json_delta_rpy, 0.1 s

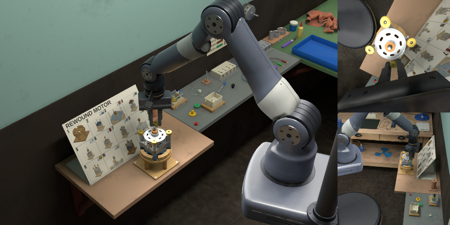R 535 -107 158, 0 0 -100, 90 43 0, 19. Base. Camera 54 1064 1189, 27 -74 -62, -94 -34 -1

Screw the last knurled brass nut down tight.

{"arm": {"position": {"x": 0.2, "y": 0.4, "z": -0.1}, "rotation": {"roll": -0.2, "pitch": 0.0, "yaw": 0.3}, "grip": 0.09}}
